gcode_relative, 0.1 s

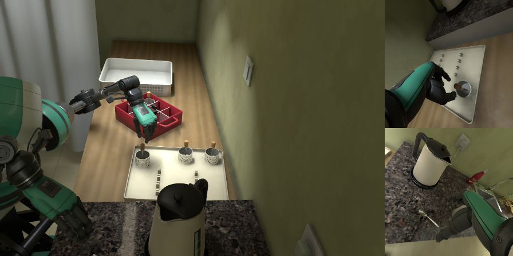R 501 -239 310, 0 0 -100, 100 0 0, 96, tips 15 -12 123, 21 106 124, 4 106 125, -13 107 122, -28 104 102. L 438 353 134, 0 2 -100, -87 49 0, 18, tips 15 -23 125, 15 -70 125, 6 -43 74, -10 -40 66, -21 -39 60. Base. Camera 880 -678 960, -19 80 -56, 96 28 8

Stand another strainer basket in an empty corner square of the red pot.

T2 G91 G1 X0.9 Y-1.2 Z-1.8 A0.0 B0.0 C0.0 S18.0
